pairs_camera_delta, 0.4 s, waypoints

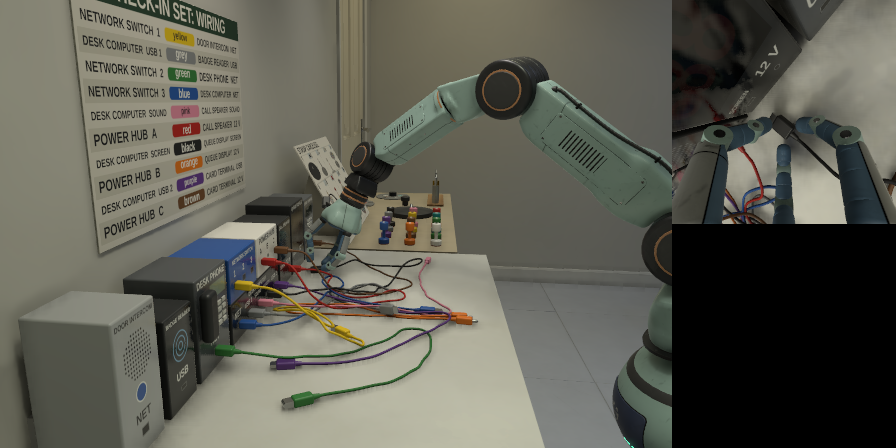R -34 85 1232, -45 88 18, 89 43 12, 32, tips 0 -24 147, 21 12 147, -21 12 147. Base. Camera 381, -1 -98 -22

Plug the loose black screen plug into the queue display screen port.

position x=+0 y=-6 z=-1 rotation rx=-0.9 ry=-3.9 rz=+15.3 grip=+2 thumb thumb_x=+0 thumb_y=-1 thumb_z=+0 index index_x=+1 index_y=+1 index_z=+0 middle middle_x=-1 middle_y=+0 middle_z=+0
